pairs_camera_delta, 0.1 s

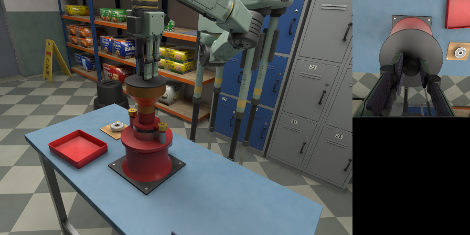R -83 -129 609, -5 88 47, -79 -32 53, 26. Camera 512, 5 -88 -47

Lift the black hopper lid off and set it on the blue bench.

position x=+0 y=-6 z=-3 rotation rx=+0.1 ry=+0.1 rz=+0.1 grip=-26
